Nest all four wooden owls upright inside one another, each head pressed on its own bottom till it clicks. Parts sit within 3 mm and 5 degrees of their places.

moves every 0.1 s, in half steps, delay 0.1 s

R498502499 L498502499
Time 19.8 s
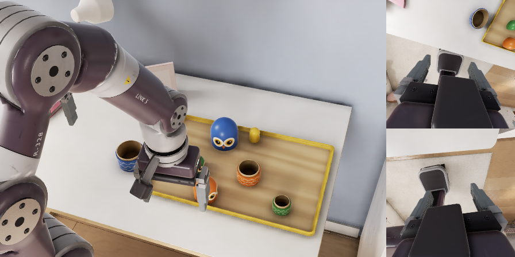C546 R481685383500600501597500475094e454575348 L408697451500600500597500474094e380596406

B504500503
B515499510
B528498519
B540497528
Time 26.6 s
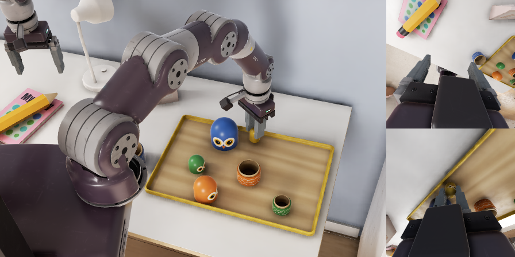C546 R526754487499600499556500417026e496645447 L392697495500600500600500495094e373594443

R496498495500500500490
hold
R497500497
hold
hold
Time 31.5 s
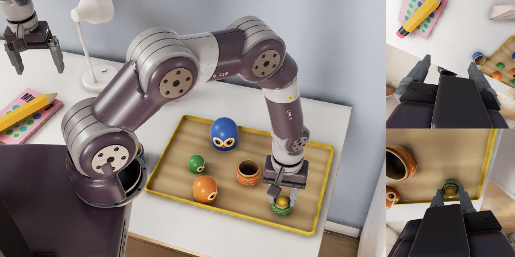C546 R538753428499600499597501476040e514630416 L392697495500600500600500495094e373594443

hold
hold
R498490499502502499526
R494478500
R478468510500500500500
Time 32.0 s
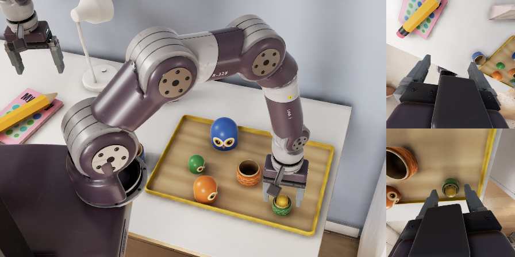C546 R538751428499600499597500475066e513627416 L392697495500600500600500495094e373594443

R459466524
R438472538
R418484550
R410492556
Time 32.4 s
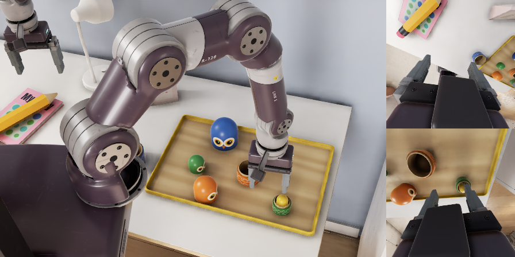C546 R528745435500600499597500475066e508622420 L392697495500600500600500495094e373594443

R408498557
R410502556
R412502556
R410502556
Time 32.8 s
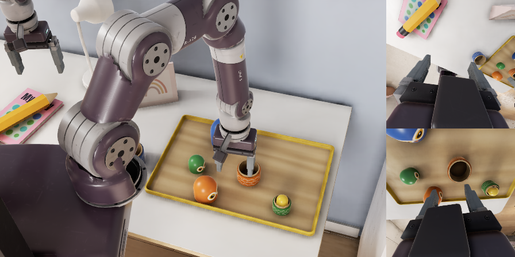C546 R506744450499600499597500475066e493619435 L392697495500600500600500495094e373594443

R410504558
R420508549
R435510541
R459510526
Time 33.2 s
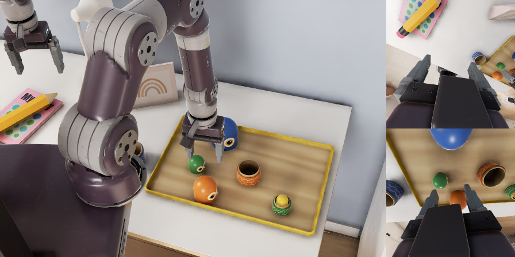C546 R489746462499600499597500475066e479620444 L392697495500600500600500495094e373594443

R480508512
R489506505
R492504502
hold
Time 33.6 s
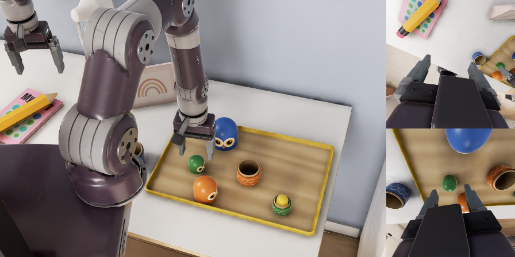C546 R486747464499600499597501475066e477622446 L392697495500600500600500495094e373594443

hold
hold
R498510499
R498522499
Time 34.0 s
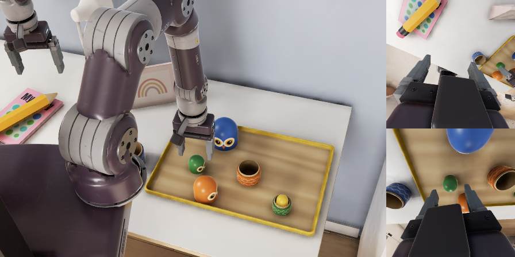C546 R486748464499600499597501475066e477622446 L392697495500600500600500495094e373594443

R496536499
R496542501
R496534499
R498520499
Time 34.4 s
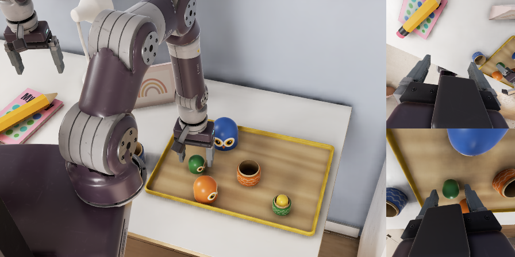C546 R486756465498600499597501475066e478630449 L392697495500600500600500495094e373594443

R498512499
R498508499
hold
hold
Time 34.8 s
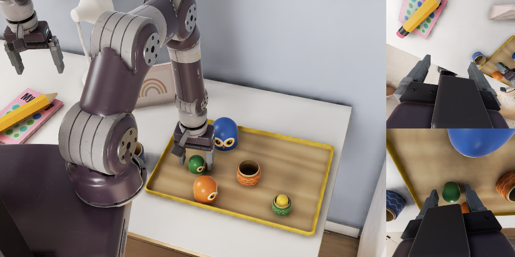C546 R486758465499600499597501475066e478632449 L392697495500600500600500495094e373594443

R498500499500500500460
R498500499500500500460
R499500498500500500460
R499500498500500500490
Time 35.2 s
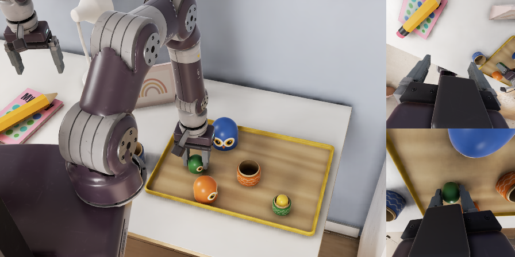C546 R486758465498600499597501475043e478632449 L392697495500600500600500495094e373594443

R497500497500500500490
R497500497502500499490
hold
hold
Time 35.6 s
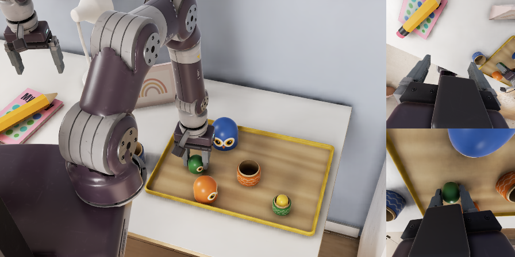C546 R486758465498600500597501475043e478632449 L392697495500600500600500495094e373594443

hold
hold
R498490499
R499478498
R504460493
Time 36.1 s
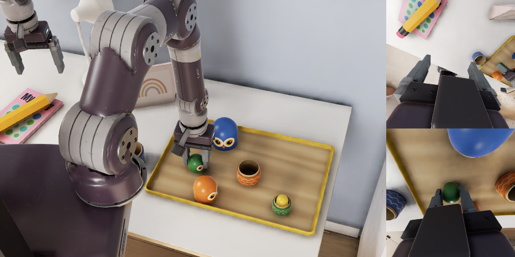C546 R486756465498600500597501475043e478629448 L392697495500600500600500495094e373594443

R513444486
R530442475
R548452464498500499500
R566468453
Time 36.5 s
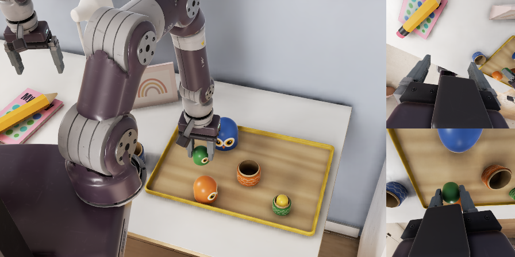C546 R493744460499600500597501475043e482618442 L392697495500600500600500495094e373594443

R576486446
R580496443
R583498440
R581500440
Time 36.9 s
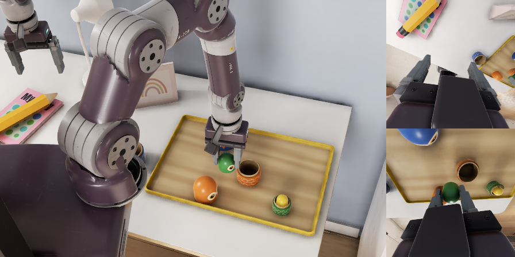C546 R511741448499600499597501475043e495616431 L392697495500600500600500495094e373594443

R581500440
R581500440
R579502441
R571506449
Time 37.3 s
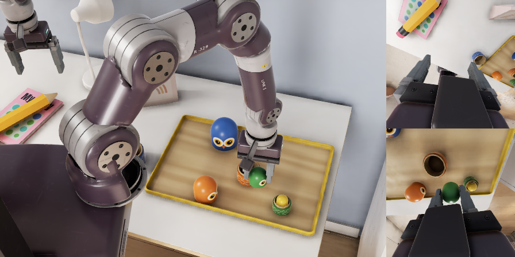C546 R528741435499600499597501475043e506618420 L392697495500600500600500495094e373594443

R559510459
R536510471
R516508483
R506506492
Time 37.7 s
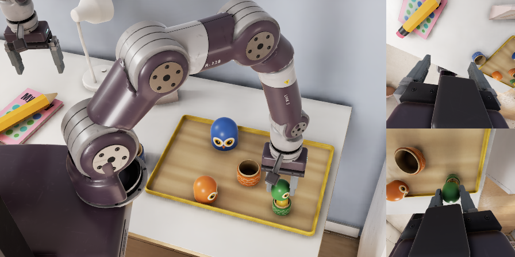C546 R538743429499600499597501475043e511621415 L392697495500600500600500495094e373594443

R501504496
hold
hold
hold
R499508498
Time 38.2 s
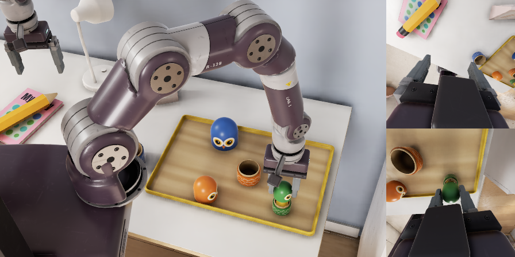C546 R538744428499600499597500475043e511621415 L392697495500600500600500495094e373594443

R499514498
R499514498
R498512499
R498508499
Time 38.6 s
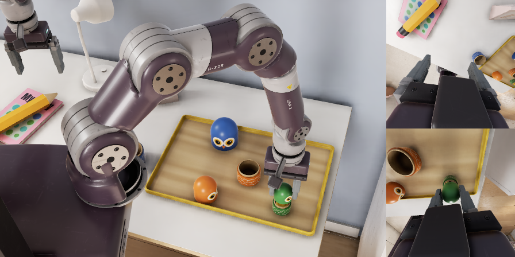C546 R539746429499600499597500475043e512623415 L392697495500600500600500495094e373594443

R498504499
hold
hold
hold
R498508499
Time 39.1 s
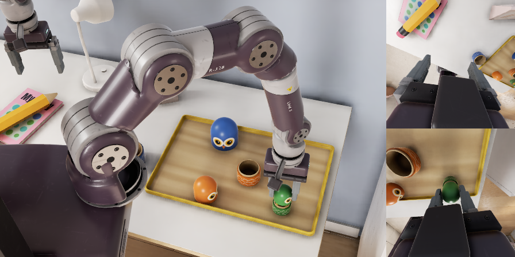C546 R539747429499600499597500475043e512625415 L392697495500600500600500495094e373594443

R496516499500498500500
R495516497500484500500
R497512497502470499500
R497512497502466501500
